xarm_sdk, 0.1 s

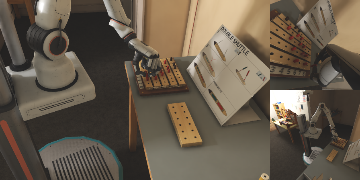R 468 -35 76, -20 -38 -90, 76 -64 10, 0, tips 24 52 154, 26 79 156, 9 64 89, -15 60 80, -31 60 72. Camera -36 -864 834, 35 67 -66, 89 -46 2
arm.set_servo_cartesian([468.1, -34.7, 75.9, 173.5, 24.9, 46.9])
arm.set_gripper_position(0)
arm.move_thumb(24.2, 51.9, 153.8)
arm.move_index(26.1, 79.1, 155.7)
arm.move_middle(9.1, 64.1, 88.6)
arm.move_ring(-14.5, 60.3, 79.9)
arm.move_little(-31.3, 59.7, 72.3)

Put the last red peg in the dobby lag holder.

arm.set_servo_cartesian([464.1, -30.9, 62.3, 175.2, 25.7, 47.6])
arm.move_thumb(25.5, 62.5, 149.5)
arm.move_index(28.0, 69.3, 150.7)
arm.move_middle(9.1, 64.1, 88.5)
arm.move_ring(-14.8, 60.7, 79.8)
arm.move_little(-30.7, 59.7, 72.1)
